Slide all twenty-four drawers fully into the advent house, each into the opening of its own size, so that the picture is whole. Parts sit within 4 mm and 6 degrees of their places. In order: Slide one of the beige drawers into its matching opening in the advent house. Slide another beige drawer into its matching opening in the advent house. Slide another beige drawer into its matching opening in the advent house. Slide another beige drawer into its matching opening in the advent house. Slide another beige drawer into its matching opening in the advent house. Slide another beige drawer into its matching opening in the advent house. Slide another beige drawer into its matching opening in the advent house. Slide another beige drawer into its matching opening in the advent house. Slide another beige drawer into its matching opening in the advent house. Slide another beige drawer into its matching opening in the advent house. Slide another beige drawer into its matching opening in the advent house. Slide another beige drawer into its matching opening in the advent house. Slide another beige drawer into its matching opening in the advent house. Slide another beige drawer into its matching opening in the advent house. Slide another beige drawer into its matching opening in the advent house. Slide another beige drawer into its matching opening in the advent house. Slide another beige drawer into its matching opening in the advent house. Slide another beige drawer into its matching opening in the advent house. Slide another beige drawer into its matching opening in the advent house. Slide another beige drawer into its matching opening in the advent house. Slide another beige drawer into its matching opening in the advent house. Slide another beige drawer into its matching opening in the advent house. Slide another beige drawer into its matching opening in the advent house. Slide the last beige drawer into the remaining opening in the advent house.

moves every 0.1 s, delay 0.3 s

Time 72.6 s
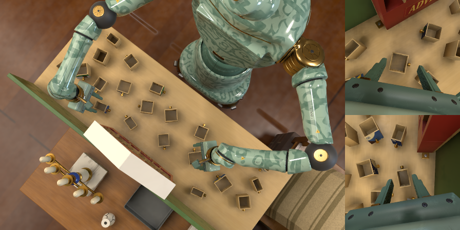C585 R426819291537591484461500408047e445757359 L526818236459591496489500599078e617739238

R500482502500506500500e493487512 L497483502500496500500
R501483510500520500500e484485534 L485483508500485500500
R502489518500534500500e481487555 L472489514500473500500
R500494521500542499500 L467493515499464500500
R500497520499544499500 L471496514499460500500e442480511
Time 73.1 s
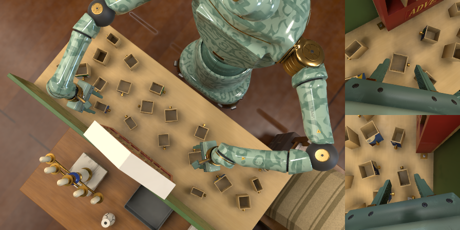C585 R427814291535592481453500412058e442753367 L525813237459591494483499599064e614736239

R500498518499545499500 L475499512500459500500
R500500518500545499500 L476500512500459500500
R499503519500545499500 L475502514500458501500
R499504520500544499500 L475503514499459501500
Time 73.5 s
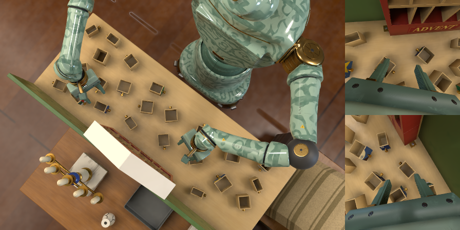C585 R427812300517592463410499457058e438748390 L512811243469591473434500576064e590728243

R500506522500544499500 L473505516500461500500
R501508522500540500500 L473507517500467500500
R500511516500528500500 L481511513500478500500
R500513508500516500500 L490513507500489501500
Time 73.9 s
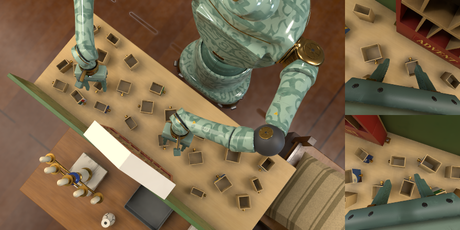C585 R427813307493591460401500516058e438746399 L502812248488591461404500529064e570726252

R501508503500507500500 L497509503500496501500
R501502501
hold
hold
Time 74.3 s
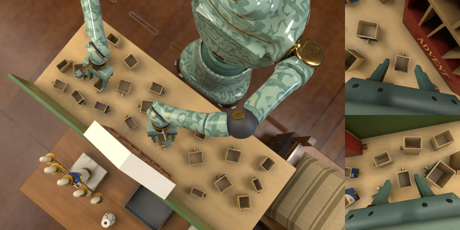C585 R427818314476591466418499557058e438747401 L493817254502591460400500494064e555731263

hold
hold
L501499500
hold
L501500500
